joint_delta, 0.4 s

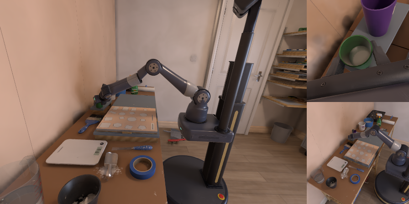R joints -1 67 49 -61 45 90, 783 -128 81, 49 -61 -62, -78 -62 0, 54. Torso joints 433. Base. Camera 410 901 484, -4 -94 -34, -100 2 7

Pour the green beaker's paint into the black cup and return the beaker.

R491459514525505464496 B500500500
